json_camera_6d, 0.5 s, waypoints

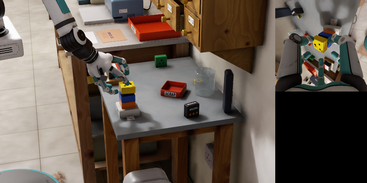R -72 -39 1693, 58 54 61, -67 -12 73, 71, tips 0 -45 147, 40 -13 147, 24 34 147, -25 35 147, -41 -13 147. Base. Camera 872, -3 -89 -45
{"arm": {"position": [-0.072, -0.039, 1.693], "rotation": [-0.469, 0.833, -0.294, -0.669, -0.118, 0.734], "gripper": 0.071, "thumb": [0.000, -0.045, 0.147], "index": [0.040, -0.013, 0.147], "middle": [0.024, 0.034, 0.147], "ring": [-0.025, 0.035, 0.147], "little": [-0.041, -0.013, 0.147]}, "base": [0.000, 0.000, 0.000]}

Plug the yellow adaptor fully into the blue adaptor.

{"arm": {"position": [-0.068, -0.052, 1.687], "rotation": [-0.028, 0.736, -0.676, -0.910, 0.261, 0.321], "gripper": 0.030, "thumb": [0.000, -0.023, 0.147], "index": [0.022, -0.007, 0.147], "middle": [0.013, 0.018, 0.147], "ring": [-0.012, 0.017, 0.147], "little": [-0.020, -0.007, 0.147]}, "base": [0.001, 0.000, 0.000]}
